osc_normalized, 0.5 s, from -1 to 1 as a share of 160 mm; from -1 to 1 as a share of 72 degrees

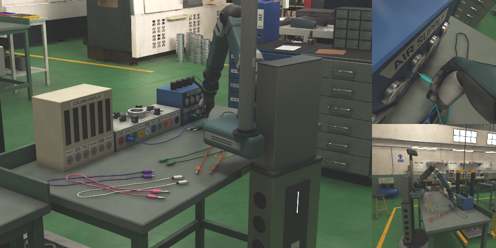R 578 -181 30, 17 48 -86, 28 -86 -43, 0, tips 17 38 105, 19 54 107, 7 43 70. Base. Camera -1358 1534 767, 73 -62 -28, -65 -76 0

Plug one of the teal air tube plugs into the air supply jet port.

[0.099, 0.034, -0.007, 0.007, 0.004, 0.003, 1.00, 0.000, 0.000, 0.000, -0.002, 0.006, 0.006, 0.001, 0.007, -0.027, -0.001, 0.000, -0.001]
